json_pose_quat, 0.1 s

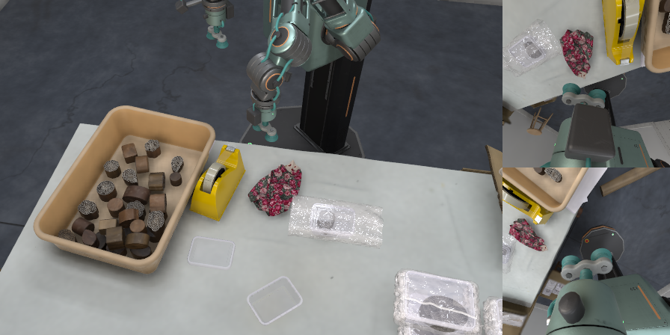R 449 91 325, 0 0 -100, 0 -100 0, 40. L 490 365 232, -1 1 -100, 7 -100 -1, 40. Camera 994 1013 1115, -36 -51 -78, -81 58 0
{"right": {"position": [0.449, 0.091, 0.325], "rotation": [0.000, 1.000, 0.001, 0.000], "gripper": 0.040}, "left": {"position": [0.490, 0.365, 0.232], "rotation": [0.006, -0.999, -0.036, 0.003], "gripper": 0.040}}

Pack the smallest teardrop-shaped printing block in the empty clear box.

{"right": {"position": [0.449, 0.090, 0.325]}, "left": {"position": [0.523, 0.326, 0.214], "rotation": [0.006, -0.999, -0.049, 0.004]}}
